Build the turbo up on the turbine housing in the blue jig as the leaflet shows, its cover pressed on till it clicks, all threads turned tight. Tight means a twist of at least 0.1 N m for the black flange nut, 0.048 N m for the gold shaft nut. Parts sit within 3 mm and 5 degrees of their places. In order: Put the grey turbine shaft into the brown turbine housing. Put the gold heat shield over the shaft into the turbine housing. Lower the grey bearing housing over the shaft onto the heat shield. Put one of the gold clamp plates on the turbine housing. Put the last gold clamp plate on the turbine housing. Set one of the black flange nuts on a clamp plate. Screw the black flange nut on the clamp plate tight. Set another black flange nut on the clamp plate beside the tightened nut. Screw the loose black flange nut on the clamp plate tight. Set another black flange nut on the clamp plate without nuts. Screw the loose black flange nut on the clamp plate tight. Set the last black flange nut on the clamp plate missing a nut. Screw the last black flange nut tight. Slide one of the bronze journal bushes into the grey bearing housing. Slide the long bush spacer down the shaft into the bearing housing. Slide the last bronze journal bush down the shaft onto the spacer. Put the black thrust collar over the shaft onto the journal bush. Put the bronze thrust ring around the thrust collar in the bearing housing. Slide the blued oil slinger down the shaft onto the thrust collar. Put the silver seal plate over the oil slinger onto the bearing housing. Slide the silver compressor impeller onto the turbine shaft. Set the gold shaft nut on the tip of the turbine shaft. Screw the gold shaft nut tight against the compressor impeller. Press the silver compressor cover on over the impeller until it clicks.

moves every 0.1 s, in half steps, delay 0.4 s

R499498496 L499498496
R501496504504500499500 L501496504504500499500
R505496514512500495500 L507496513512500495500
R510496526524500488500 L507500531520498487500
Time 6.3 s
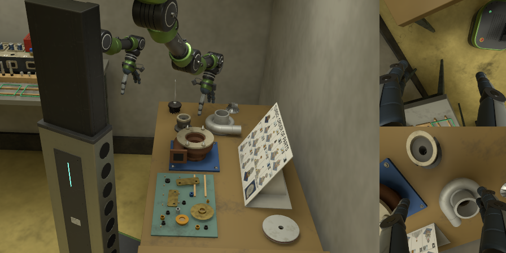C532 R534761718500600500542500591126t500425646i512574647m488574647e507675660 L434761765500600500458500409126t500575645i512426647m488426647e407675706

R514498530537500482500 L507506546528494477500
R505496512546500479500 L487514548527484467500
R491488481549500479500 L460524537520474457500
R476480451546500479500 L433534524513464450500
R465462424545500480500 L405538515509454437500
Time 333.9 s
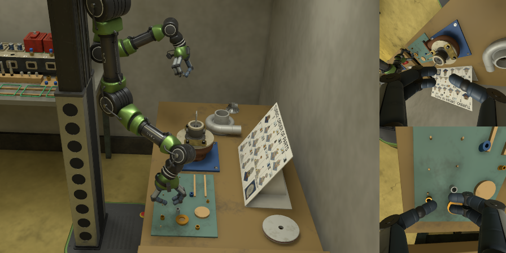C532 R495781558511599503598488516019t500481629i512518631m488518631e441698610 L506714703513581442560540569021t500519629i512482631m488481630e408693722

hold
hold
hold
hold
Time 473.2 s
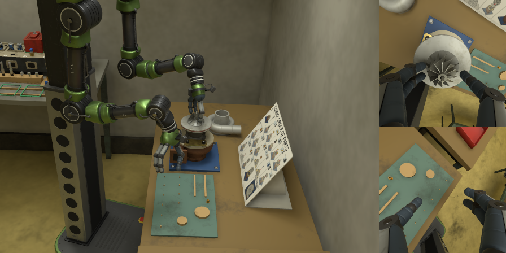C532 R498749572498587450431463438076t500453645i512547646m488545645e405709612 L521739660500600500534500406067t500543646i512459646m488458646e443710716

R605586522538530500500t500509498i500490498m500488499 L433472590510484488500
R591570522535530500500t500509500i500491500m500496500 L421490609515482489500
R569550518528524501500t500508497i500494498m500495498 L418506617519480491500
R542530513518516499500t500502500i500498500m500497500 L421524617524478497500
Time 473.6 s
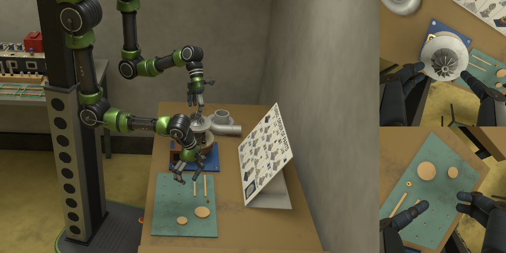C532 R516767575494594468424475441044t500468631i512531632m488529631e423709607 L520730662501600500535500406070t500544646i512457646m488457646e443710716

R521514505t500505498i500496499m500495499 L427540615527478502500
Rt500514492i500488495m500488495 L428548613531478507500
Rt500501500i500499500m500499500 L425550611531480510500
Rt500509496i500492497m500492497 L420548607532482511500
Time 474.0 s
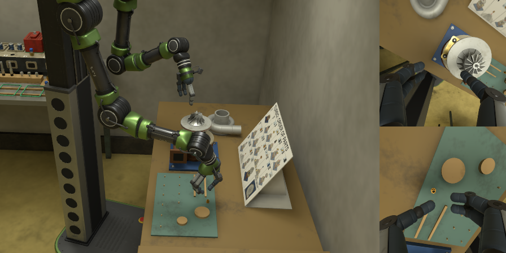C532 R532780578489599489414485451024t500479629i512520630m488521630e442705601 L508727679508599508544504410070t500544646i512457646m488457646e426707725

Rt500494505i500503503m500504503 L417544602531484512500
Rt500495504 L425538586529488511500
Ri500504503m500505503 L442528564522492509500
L463518540514494506500
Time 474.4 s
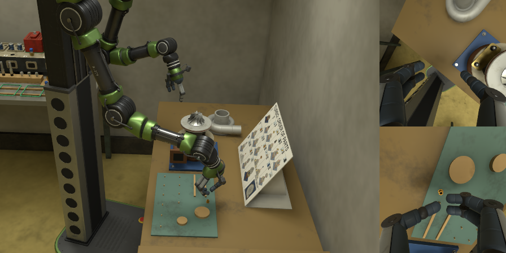C532 R535782579489599494413488453007t500489624i512513627m488512627e446704600 L496735700503597525555520419070t500544646i512457646m488457646e407701731

L482508519
L493504507
hold
hold
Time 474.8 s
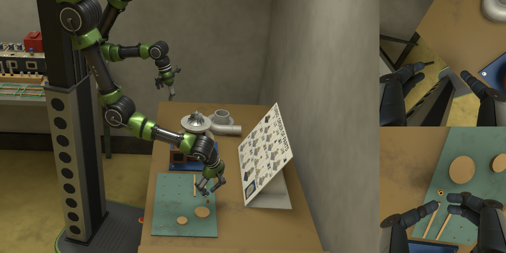C532 R535782579489599494413488453015t500483629i512515630m488515630e446704600 L483741715494591541560536428070t500544646i512457646m488457646e394694733

hold
hold
hold
R500500503
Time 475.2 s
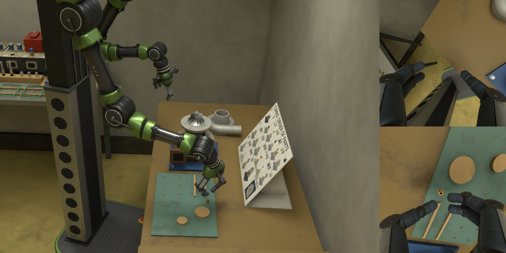C532 R535782579489599494413488453017t500482629i512516631m488516631e446704600 L481743718492590543560539430070t500544646i512457646m488457646e392692733

hold
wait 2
R497506500
R497516500501502499500
R497534500
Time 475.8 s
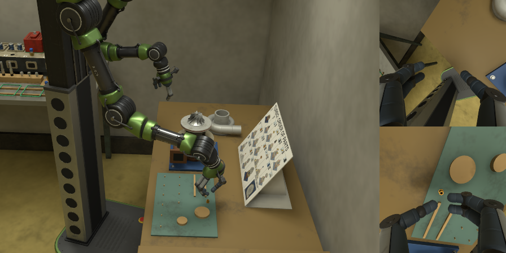C532 R535783579489599494413488453017t500482629i512516631m488516631e446704600 L481743718492590543560539430070t500544646i512457646m488457646e392693733

R500546500501504499500
R499550501
R499544501
R499532501
R499520501
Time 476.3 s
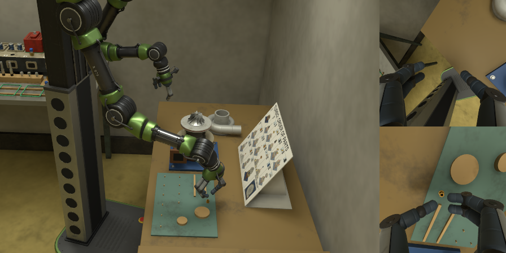C532 R535786579490599494412488453017t500482629i512516631m488516631e446704599 L481743718492590543560539430070t500544646i512457646m488457646e392693733

hold
R497502500
hold
R497502500
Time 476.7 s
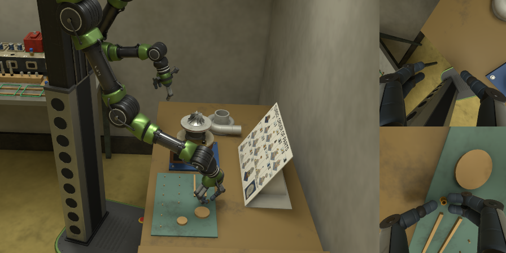C532 R535794579489599495412488454017t500482629i512516631m488516631e449702598 L481743718492590543560539430070t500544646i512457646m488457646e392693733

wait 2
Rt500503501i500496500m500496500
R497500500t500504501i500495500m500495500
Rt500504501i500495500m500495500
Rt500505500i500495500m500495500
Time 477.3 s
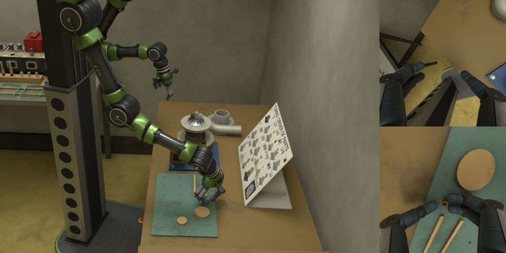C532 R535794579490599495412489454016t500483629i512516631m488516631e450702598 L481743718492590543560539430070t500544646i512457646m488457646e392692733

Rt500505500i500495500m500495500
Rt500505500i500495500m500495500
Rt500505501i500495500m500495500
Rt500500499i500499499m500499499
Rt500501498i500498498m500499498
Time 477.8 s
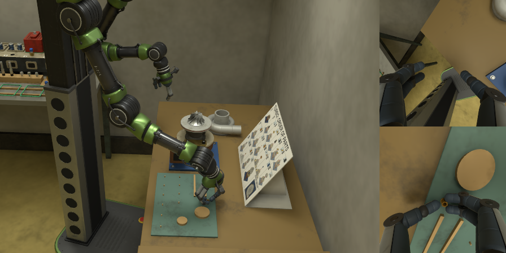C532 R535795579490599495412489454006t500487629i512511631m488511631e450702598 L481743718492590543560539430070t500544646i512457646m488457646e392693733

Rt500502498m500498498
Ri500497499
Rt500503499i500498499
hold
